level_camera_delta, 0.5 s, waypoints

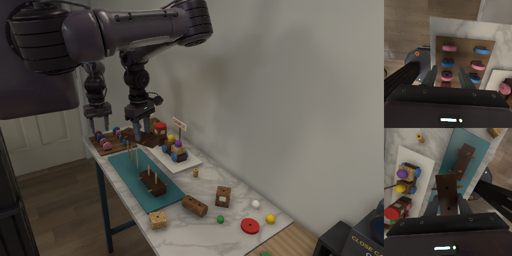R -161 433 831, 6 100 -3, -46 0 -89, 43. L -400 531 1056, 0 100 0, 82 0 57, 51. Base. Camera 604, 2 43 90, 100 -4 0

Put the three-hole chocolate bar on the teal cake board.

R454493532500543501497 L500500500500500500500 B500500500
